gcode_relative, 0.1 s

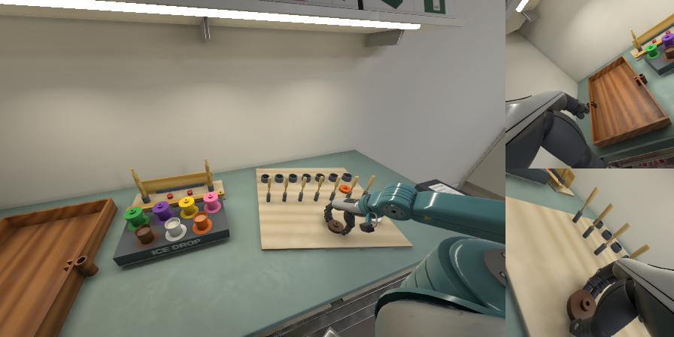R 295 -517 25, 0 0 -100, 97 -23 0, 44, tips 15 16 124, 24 75 126, 6 75 125. L 388 391 315, 0 0 -100, -100 0 0, 96, tips 15 12 123, 21 -106 124, 4 -106 125. Base. Head -38 33. Camera 171 -55 503, 66 -52 -54, -62 -79 0

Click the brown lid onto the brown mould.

T1 G91 G1 X1.0 Y0.8 Z14.2 A0.0 B0.0 C0.0 S28.9
